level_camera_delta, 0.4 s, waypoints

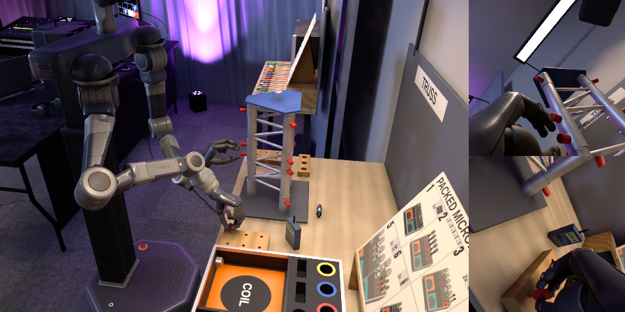R -24 796 954, 3 93 -37, 100 0 7, 7, tips 15 34 124, 24 59 126, 6 55 125, -10 40 65, -21 39 59. L -5 673 1217, 100 -2 0, 2 100 0, 19, tips 16 -29 124, 23 -63 125, 6 -63 125, -10 -42 59, -22 -41 54. Base. Camera 861, -1 49 87, 100 2 0

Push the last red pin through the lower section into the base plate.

R499467506495495502493t501509498i498494498m500497498r500500495l501501496 L508498555508496527501t499500500i500499500m500500500r500502505l500500504 B500500500
